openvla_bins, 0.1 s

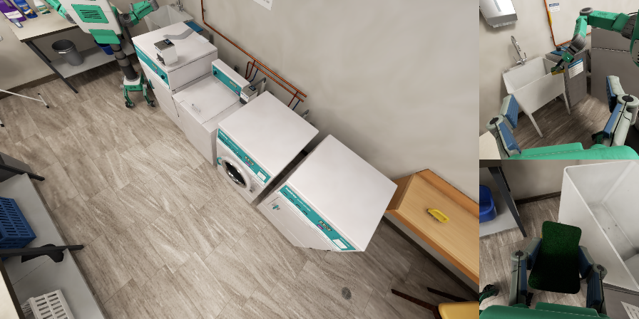R -1426 -2016 2245, -23 -38 90, 97 -15 19, 53. L -1857 -2009 1970, 95 -6 31, 19 89 -42, 116. Base. Camera 2276, 11 -43 -90

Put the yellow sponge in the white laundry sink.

128 128 128 128 128 128 114 128 128 128 128 128 128 255 150 121 126
